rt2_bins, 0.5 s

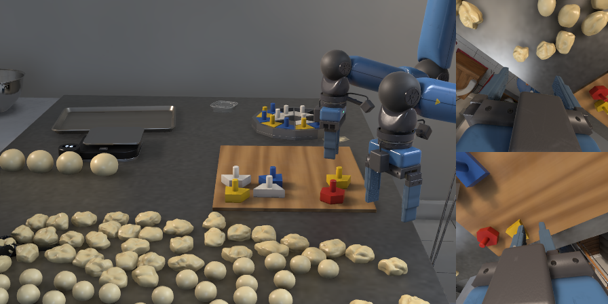R 433 -219 83, -1 -1 -100, -74 -68 1, 30. L 591 178 122, 0 0 -100, 0 -100 0, 94. Base. Camera 1429 1078 644, -45 -83 -33, -88 47 0

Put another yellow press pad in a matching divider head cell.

0 136 165 127 128 127 145 175 128 128 128 128 128 128 0 128 128 128
